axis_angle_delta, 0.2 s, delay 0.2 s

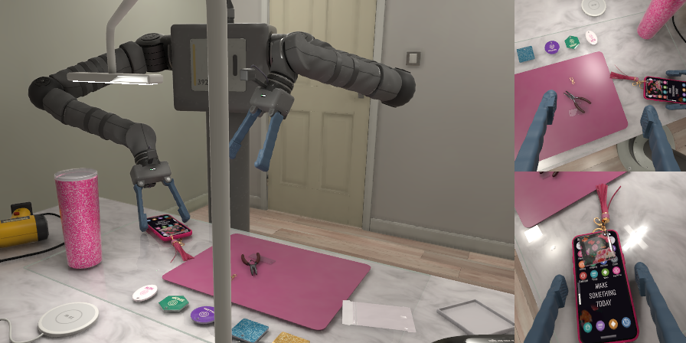R 453 -47 27, 43 44 -79, 71 -70 0, 100. L 556 195 230, 34 -35 -87, -72 -70 -1, 124. Camera 1478 416 446, -95 -20 -25, -21 98 0

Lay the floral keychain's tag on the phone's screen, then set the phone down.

right position: -1.5 -1.5 4.7; gripper: 12.4
left position: 0.0 0.0 0.0
